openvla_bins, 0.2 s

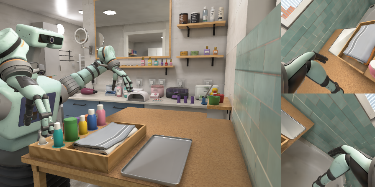R -230 72 427, 0 99 13, 80 8 -60, 81, tips 13 -11 103, 18 89 104, 4 90 106. L -97 -21 944, 1 99 13, -84 -6 53, 81, tips 12 11 103, 18 -89 104, 3 -90 106. Base. Camera 307, 0 -99 -14

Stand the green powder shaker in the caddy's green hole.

128 128 128 128 128 128 255 128 128 128 128 128 128 128 128 128 138 123 155 128 130 129 255 128 128 128 128 128 128 128 128 128 128 128 128
